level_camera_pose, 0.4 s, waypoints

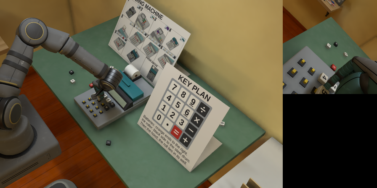R -166 1029 902, 0 100 -1, -54 0 84, 6, tips 13 25 104, 13 50 106, 6 37 53. Base. Camera 1101, 1 75 66, 100 -1 0
R458757476500600499446500584006t500500500i500500500m500500500 B500500500

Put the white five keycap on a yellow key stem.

R457759478500600499439500579000t501511497i502489496 B499500500
